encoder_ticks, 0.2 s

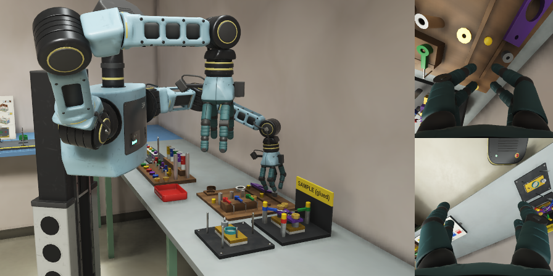R joints -10 132 32 109 -45 90 125, 389 -270 381, 0 0 -100, 0 100 0, 112, tips 19 -66 131, 19 66 131, -19 66 131, -19 -66 131. L joints 94 66 -114 85 -84 64 75, 508 404 68, 9 -6 -99, 52 85 -1, 24, tips 19 20 131, 19 -20 131, -19 -20 131, -19 20 131. Torso joints 663. Base. Camera 509 -1156 566, -16 97 -20, 99 16 1
1938,3552,2407,3290,1533,3077,3471,112,19,-66,131,19,66,131,-19,66,131,-19,-66,131,3118,2802,754,3012,1088,2780,2905,24,19,20,131,19,-20,131,-19,-20,131,-19,20,131,663,0,0,2048

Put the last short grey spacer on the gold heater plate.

1938,3552,2407,3289,1533,3078,3470,112,19,-66,131,19,66,131,-19,66,131,-19,-66,131,3113,2768,732,2914,1099,2761,3131,24,19,20,131,19,-20,132,-19,-20,131,-19,19,131,663,0,0,2048
